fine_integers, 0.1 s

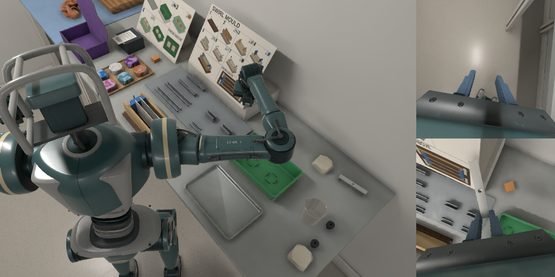R 346 -534 191, 24 -10 -97, -37 -93 0, 17. L 391 364 146, 32 13 -94, 37 -93 0, 45. Base. Camera -482 -266 1087, 60 -8 -80, -12 -99 1
34630,-53409,19050,30083,-5844,4009,1732,39104,36437,14605,-29723,-5667,-5260,4515,0,0,0

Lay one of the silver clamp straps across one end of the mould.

36293,-48155,18750,29817,-6744,3973,10,39115,36441,14606,-29727,-5665,-5255,4515,6,-4,2
